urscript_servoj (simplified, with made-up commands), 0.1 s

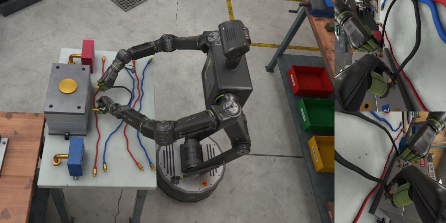R joints 49 29 -48 78 65 -45 -75, 650 -113 59, 69 -3 -72, 4 100 -1, 3, tips 16 35 124, 16 60 124, 7 45 62, -10 43 56, -22 42 51. L joints 89 23 -119 75 70 -7 -29, 648 35 56, 70 0 -71, 0 100 0, 3, tips 14 -34 124, 16 -59 125, 7 -45 62, -10 -43 55, -22 -42 51. Torso joints 462. Base. Camera 550 1049 1620, -15 -54 -83, -99 5 14
right: servoj([0.8585, 0.5025, -0.8449, 1.3626, 1.1407, -0.7826, -1.3143])
right: rq_move(247)
right: set_thumb([0.016, 0.035, 0.124])
right: set_index([0.016, 0.060, 0.124])
right: set_middle([0.007, 0.045, 0.062])
right: set_ring([-0.010, 0.043, 0.056])
right: set_little([-0.022, 0.042, 0.051])
left: servoj([1.5514, 0.4022, -2.0728, 1.3138, 1.2155, -0.1180, -0.5132])
left: rq_move(247)
left: set_thumb([0.014, -0.034, 0.124])
left: set_index([0.016, -0.059, 0.125])
left: set_middle([0.007, -0.045, 0.062])
left: set_ring([-0.010, -0.043, 0.055])
left: set_little([-0.022, -0.042, 0.051])
set_torso([0.462])
set_base([0.000, 0.000, 0.0000])

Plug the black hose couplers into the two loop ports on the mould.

right: servoj([0.8683, 0.4839, -0.8472, 1.3197, 1.1837, -0.7756, -1.3838])
right: rq_move(255)
right: set_thumb([0.018, 0.061, 0.113])
right: set_index([0.020, 0.037, 0.115])
right: set_middle([0.007, 0.046, 0.061])
right: set_ring([-0.010, 0.043, 0.055])
right: set_little([-0.021, 0.041, 0.051])
left: servoj([1.6991, 0.2707, -2.3917, 1.2587, 1.4113, 0.0955, -0.4632])
left: rq_move(255)
left: set_thumb([0.019, -0.057, 0.115])
left: set_index([0.019, -0.040, 0.117])
left: set_middle([0.007, -0.046, 0.061])
left: set_ring([-0.011, -0.043, 0.055])
left: set_little([-0.022, -0.042, 0.050])
set_base([0.000, 0.000, 0.0002])
